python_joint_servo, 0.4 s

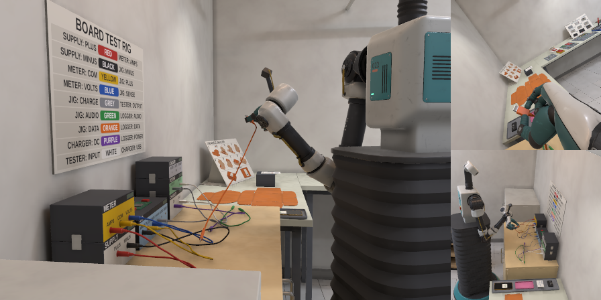R joints 4 1 133 -74 -103 119, 295 -409 1189, 61 -68 -41, -74 -67 0, 4, tips 18 33 106, 19 59 109, 6 45 63, -10 43 56, -22 41 51. Torso joints 449. Base. Camera 604 843 1198, -18 -98 -8, -98 18 -1
arm.servo_j([0.075, 0.016, 2.316, -1.298, -1.789, 2.085])
arm.gripper.move(0.004)
arm.move_thumb(0.018, 0.033, 0.106)
arm.move_index(0.019, 0.059, 0.109)
arm.move_middle(0.006, 0.045, 0.063)
arm.move_ring(-0.010, 0.043, 0.056)
arm.move_little(-0.022, 0.041, 0.051)
torso.move(0.449)
base.move(0.000, 0.000, 0.000)

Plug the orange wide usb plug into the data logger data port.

arm.servo_j([0.268, -0.061, 2.288, -1.576, -1.773, 1.998])
arm.gripper.move(0.000)
arm.move_thumb(0.018, 0.041, 0.102)
arm.move_index(0.020, 0.050, 0.103)
arm.move_little(-0.022, 0.041, 0.050)
